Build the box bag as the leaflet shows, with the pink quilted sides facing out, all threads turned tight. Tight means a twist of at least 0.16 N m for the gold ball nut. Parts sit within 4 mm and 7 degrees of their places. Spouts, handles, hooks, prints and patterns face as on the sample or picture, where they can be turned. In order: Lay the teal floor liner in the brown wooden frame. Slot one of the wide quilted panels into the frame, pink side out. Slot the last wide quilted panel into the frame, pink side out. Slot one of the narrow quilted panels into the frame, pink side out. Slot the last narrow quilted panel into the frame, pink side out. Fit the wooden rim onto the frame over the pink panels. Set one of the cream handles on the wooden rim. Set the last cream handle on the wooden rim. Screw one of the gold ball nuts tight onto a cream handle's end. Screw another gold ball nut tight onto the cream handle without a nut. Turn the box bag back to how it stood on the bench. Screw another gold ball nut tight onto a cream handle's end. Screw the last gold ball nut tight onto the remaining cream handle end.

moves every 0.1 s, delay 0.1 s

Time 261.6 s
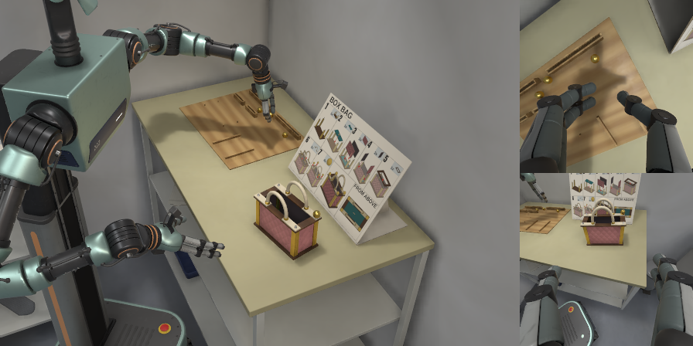C539 R467759515563550559568500427126t500425646i512574647m488574647e355742456 L511781692517598508493509401030t500524645i512478646m488477646e422714700

hold
hold
L499499500
hold
hold
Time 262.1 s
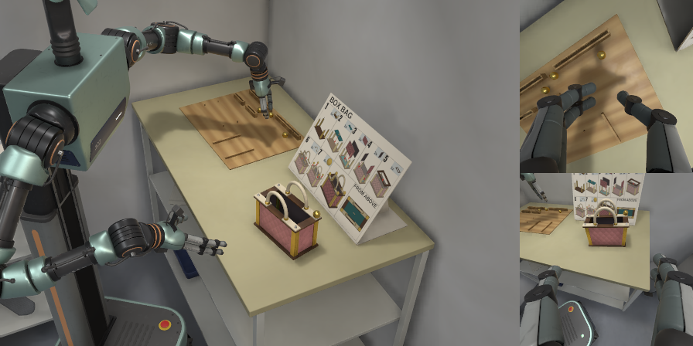C539 R467760513563550560569501427126t500425646i512574647m488574647e355743456 L510780691517598509494510401030t500524645i512478646m488477646e422715700

hold
hold
hold
L498500505500499500500
L497504514499497500500
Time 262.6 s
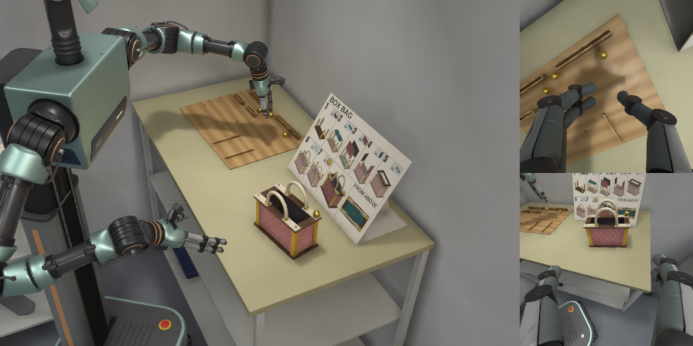C539 R467760515563550560569500427126t500425646i512574647m488574647e355743457 L510780692517598509494510401030t500524645i512478646m488477646e422715700

L496510527498495500500
L495514538498492500500
L493517546498490500500
L493518549497490500500
L493519550497490500500
